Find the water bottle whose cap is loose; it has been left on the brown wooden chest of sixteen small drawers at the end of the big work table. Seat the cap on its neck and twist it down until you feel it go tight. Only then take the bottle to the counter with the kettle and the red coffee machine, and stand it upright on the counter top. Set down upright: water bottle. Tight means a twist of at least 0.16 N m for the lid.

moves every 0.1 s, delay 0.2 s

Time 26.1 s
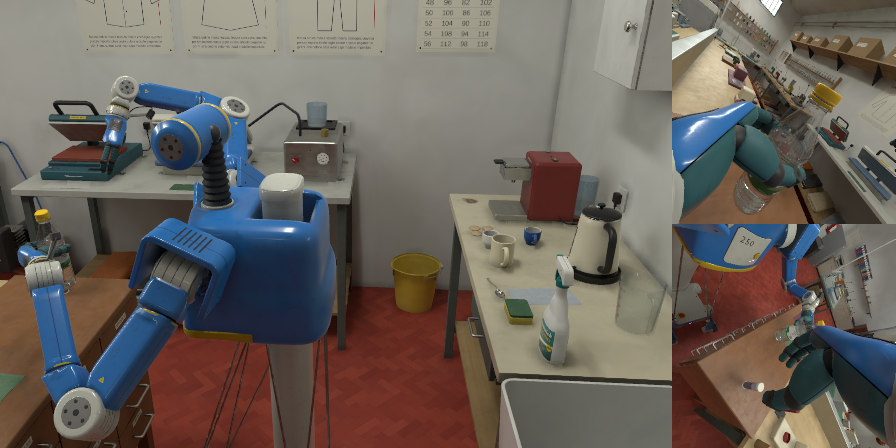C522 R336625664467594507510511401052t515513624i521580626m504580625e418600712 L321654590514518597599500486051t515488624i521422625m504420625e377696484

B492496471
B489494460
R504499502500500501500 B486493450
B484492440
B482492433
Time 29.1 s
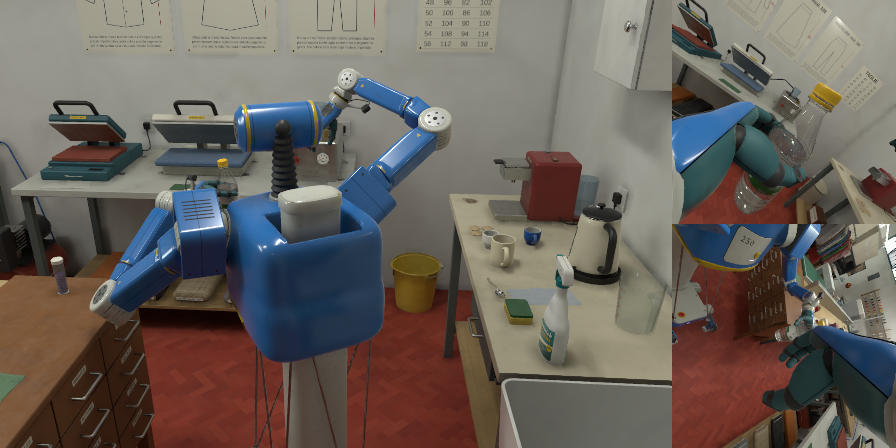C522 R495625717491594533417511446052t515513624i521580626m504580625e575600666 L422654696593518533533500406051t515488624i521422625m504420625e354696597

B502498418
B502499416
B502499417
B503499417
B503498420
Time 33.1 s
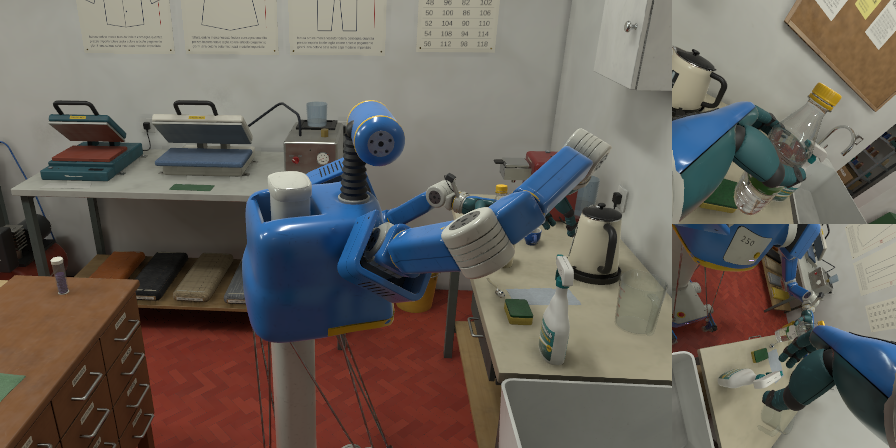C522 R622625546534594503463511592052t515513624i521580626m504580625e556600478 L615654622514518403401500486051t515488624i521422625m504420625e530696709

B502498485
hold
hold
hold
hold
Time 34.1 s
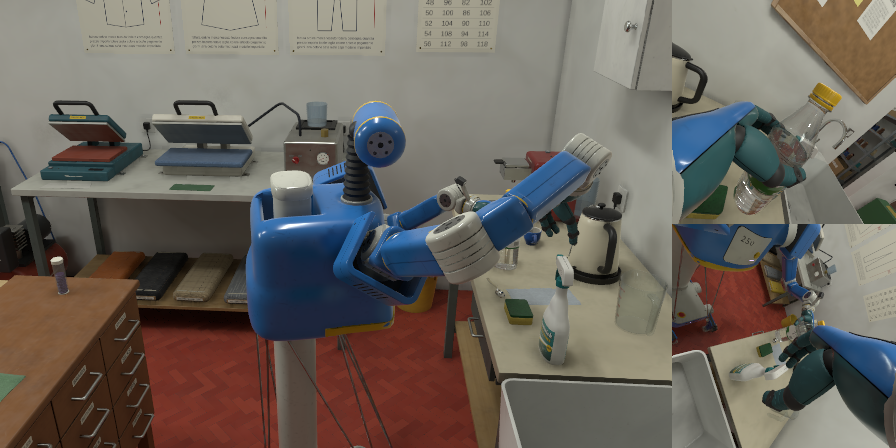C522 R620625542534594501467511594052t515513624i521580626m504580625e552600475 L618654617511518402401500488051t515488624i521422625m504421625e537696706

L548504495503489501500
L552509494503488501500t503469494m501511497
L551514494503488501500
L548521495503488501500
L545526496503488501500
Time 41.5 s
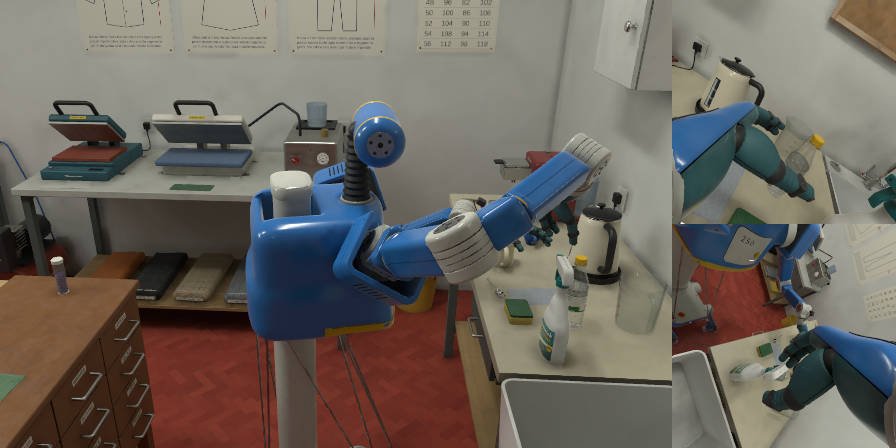C522 R620625541534594501467511594052t515513624i521580626m504580625e552600475 L640674634546529416413499451094t515508624i521399625m504398625e534703700

done
